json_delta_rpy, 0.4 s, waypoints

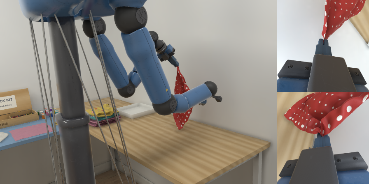R 591 97 1007, 29 85 -44, 37 33 87, 3. L 560 232 1205, 68 -3 -74, -47 76 -46, 2. Base. Camera -304 -1041 1368, 42 88 -20, 89 -44 -7

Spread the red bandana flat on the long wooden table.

{"right": {"position": {"x": 3.1, "y": -33.0, "z": 28.7}, "rotation": {"roll": -6.5, "pitch": 2.7, "yaw": -12.1}, "grip": 0.06}, "left": {"position": {"x": -2.5, "y": 14.9, "z": -8.0}, "rotation": {"roll": -7.1, "pitch": 1.2, "yaw": 11.3}}, "base": {"forward": 0.0, "left": 0.2, "turn_left": 0.0}}
